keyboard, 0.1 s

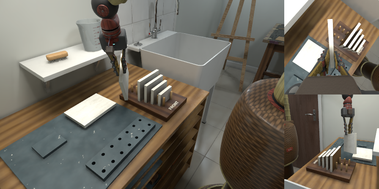R -94 338 688, 7 95 32, 100 -7 0, 15. Base. Camera 1310, 0 56 83, 100 1 0

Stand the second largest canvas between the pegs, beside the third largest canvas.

> d9 r1 w11 k2 e5 j2 x7
